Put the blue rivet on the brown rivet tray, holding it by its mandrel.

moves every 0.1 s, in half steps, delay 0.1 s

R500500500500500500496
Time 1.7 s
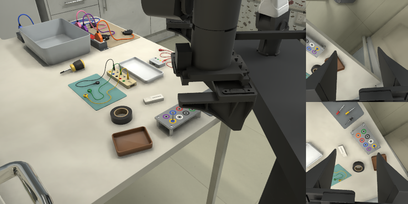C537 R529569396501600499501499400075 L530569332500600501499501400075

R490510490498504496500
R474526475497512492491
R456548456495522482500
R439570440493532472493
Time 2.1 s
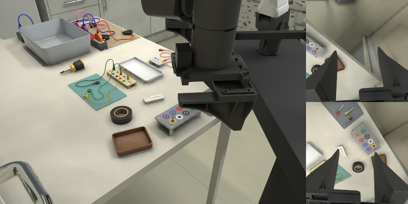C537 R528570395502600499500499400064 L530569332500600501499501400075

R433582434492540468500
R437586433489544465492
R446582435489546465500
R454578441488548464493
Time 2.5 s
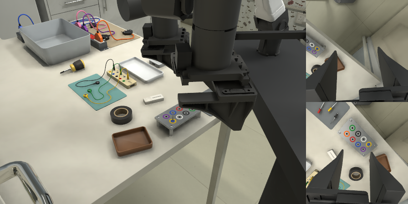C537 R518582386515599495485498401049 L530569332500600501499501400075

R460574449486548465500
R466574457486548465496
R478570468488544469500
R492566479491536472500
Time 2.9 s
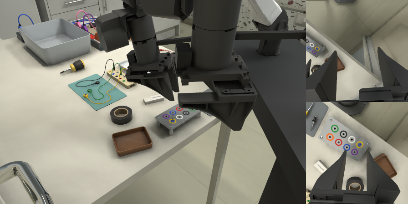C537 R511593380527595486465496406038 L530569332500600501499501400075

R501552484494526478500
R504534487
hold
hold
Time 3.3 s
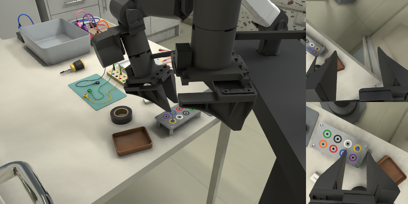C537 R511599378534592481455498411038 L530569332500600501499501400075

R504520496498506493486
R507536493501506493500
R508554488503506491488
R512564490
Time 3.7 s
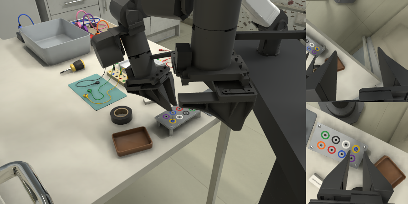C537 R511599377534592479454497411018 L530569332500600501499501400075

R513564493
R513554495
R510538495500502494500
hold
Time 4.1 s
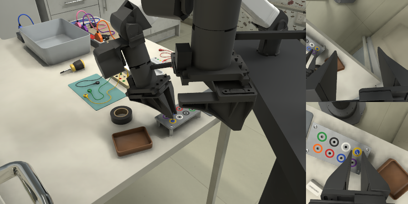C537 R512606377536591480452499412018 L530569332500600501499501400075

R508522494500502494500
R510522495
R510522495501502493482
hold
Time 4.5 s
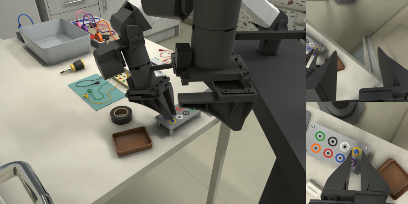C537 R511606377535591480452499412018 L530569332500600501499501400075

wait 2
R508512494500502494500
R507484496
R505452494500502497500
R501428493497502500500
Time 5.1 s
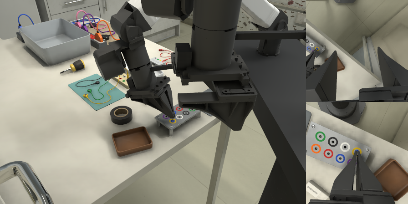C537 R511607377535591480452499412001 L530569332500600501499501400075

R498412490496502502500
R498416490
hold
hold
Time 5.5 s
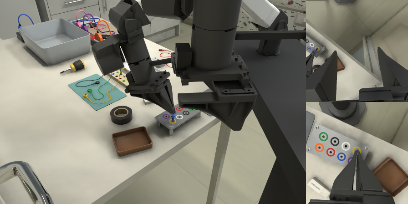C537 R511601377536591480452499412001 L530569332500600501499501400075

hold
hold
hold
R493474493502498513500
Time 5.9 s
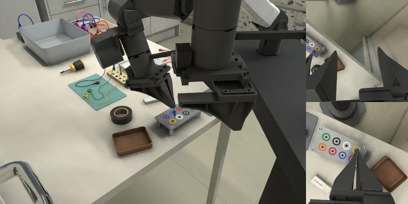C537 R511598377536591480452499412001 L530569332500600501499501400075

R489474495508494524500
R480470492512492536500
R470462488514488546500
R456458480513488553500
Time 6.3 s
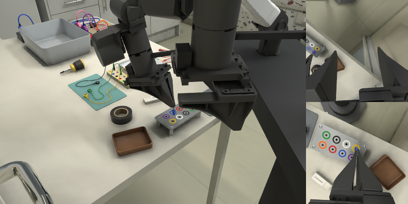C537 R511597377531594483455499411001 L530569332500600501499501400075

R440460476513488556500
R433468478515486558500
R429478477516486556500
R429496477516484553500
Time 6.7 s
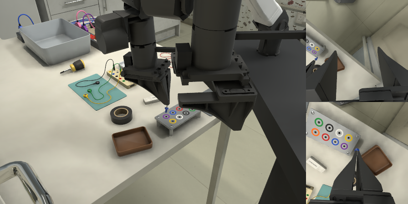C537 R506594374511599491462496408001 L530569332500600501499501400075

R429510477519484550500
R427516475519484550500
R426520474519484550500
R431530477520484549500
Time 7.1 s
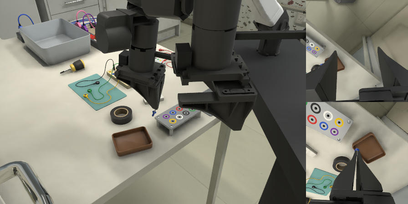C537 R499595371491600499469496405001 L530569332500600501499501400075

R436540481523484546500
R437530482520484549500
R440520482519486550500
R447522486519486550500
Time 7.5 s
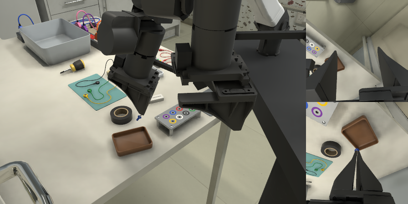C537 R491597367469595504477497403001 L530569332500600501499501400075

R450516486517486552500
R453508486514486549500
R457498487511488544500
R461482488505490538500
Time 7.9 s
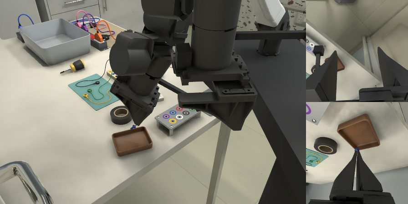C537 R488604366454588511483503401001 L530569332500600501499501400075

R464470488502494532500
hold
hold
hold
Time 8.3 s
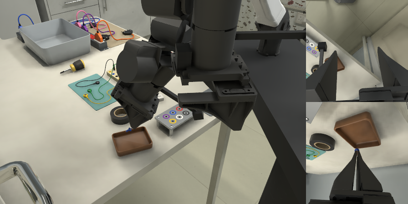C537 R486606366446583512485505401001 L530569332500600501499501400075

hold
R491506495499498507500
R494540497500498506500
R497560500502498504500
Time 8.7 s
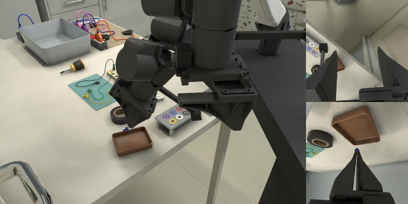C537 R484605365443581512485504401001 L530569332500600501499501400075

R500570506
R502570507
R505562510506498500500
R505548510
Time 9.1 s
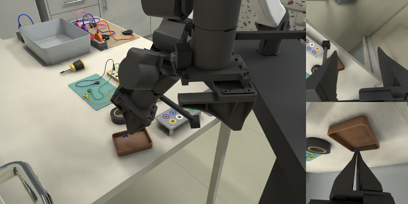C537 R484611365442580511485503401001 L530569332500600501499501400075

R503534506
hold
hold
hold
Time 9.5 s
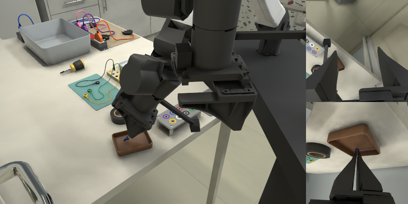C537 R484613365441580510486502401001 L530569332500600501499501400075

R505526510
hold
R506528511
R507530510507500498517
R507530510
hold
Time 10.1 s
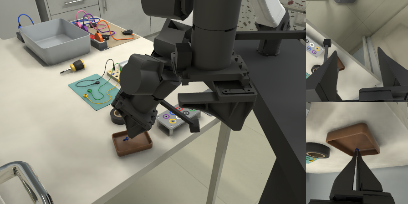C537 R484613365441580510486502401006 L530569332500600501499501400075

hold
R506522508
R503490500500500494500
R498456493493502490506
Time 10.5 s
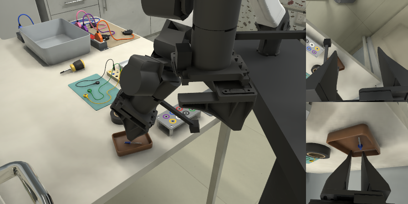C537 R484614365441580511485502401018 L530569332500600501499501400075

R504428490490502482500
R508408486486502474512
R518412492489504465500
R528426505494504456509
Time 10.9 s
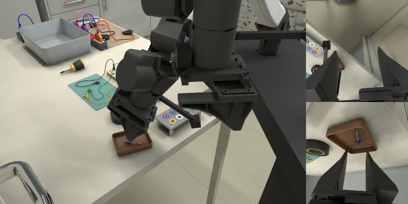C537 R483609364445583509486501401036 L530569332500600501499501400075

R537438513500504453500
R546454518503502453500
R549486521507502457500
R552514527
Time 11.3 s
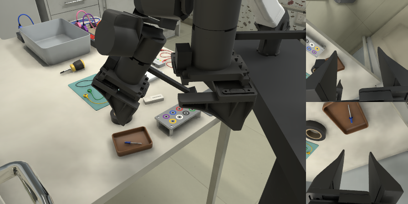C537 R482595361453588504485496401045 L530569332500600501499501400075

hold
hold
hold
hold
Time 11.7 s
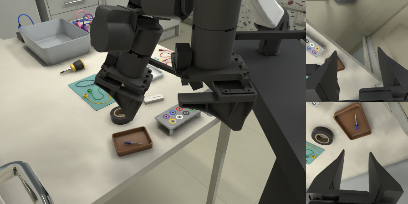C537 R487592363465593506485501401045 L530569332500600501499501400075

hold
hold
hold
R502516504
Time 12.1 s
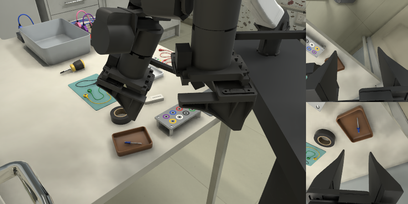C537 R488593364467594507485502401045 L530569332500600501499501400075

hold
hold
hold
hold
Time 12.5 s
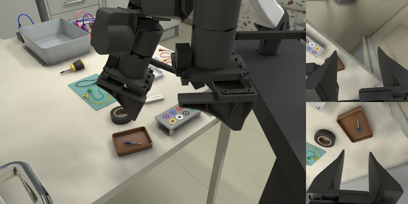C537 R488593364467594507485502401045 L530569332500600501499501400075

hold
hold
hold
hold
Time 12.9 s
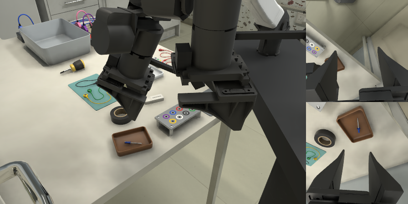C537 R488593364467594507485502401045 L530569332500600501499501400075

done
